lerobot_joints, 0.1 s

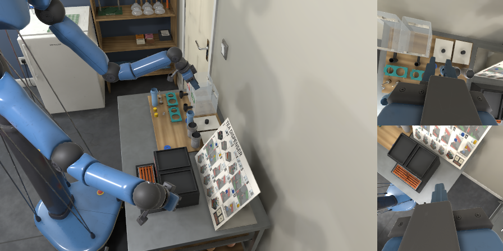R joints 23 45 60 35 -100 -80, 684 -333 319, 24 52 -82, 91 -42 0, 0. L joints 14 27 85 -3 -82 5, 676 380 280, 48 18 -86, 34 -94 0, 24. Torso joints 830. Base. Camera 785 -861 1194, -8 71 -70, 99 14 3
{"right_j1.pos": 22.9, "right_j2.pos": 44.5, "right_j3.pos": 59.5, "right_j4.pos": 35.5, "right_j5.pos": -100.4, "right_j6.pos": -80.3, "right_grip.pos": 0, "left_j1.pos": 14.3, "left_j2.pos": 26.8, "left_j3.pos": 85.2, "left_j4.pos": -3.0, "left_j5.pos": -81.7, "left_j6.pos": 5.5, "left_grip.pos": 26, "t1.pos": 830.4, "forward.pos": 0.0, "left.pos": 0.0, "turn_left.pos": 0.0}

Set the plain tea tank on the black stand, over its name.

{"right_j1.pos": 22.9, "right_j2.pos": 44.6, "right_j3.pos": 59.5, "right_j4.pos": 35.4, "right_j5.pos": -100.4, "right_j6.pos": -80.3, "right_grip.pos": 0, "left_j1.pos": 18.3, "left_j2.pos": 31.6, "left_j3.pos": 79.6, "left_j4.pos": -0.8, "left_j5.pos": -79.7, "left_j6.pos": 1.9, "left_grip.pos": 26, "t1.pos": 830.4, "forward.pos": 0.0, "left.pos": -0.1, "turn_left.pos": 0.0}
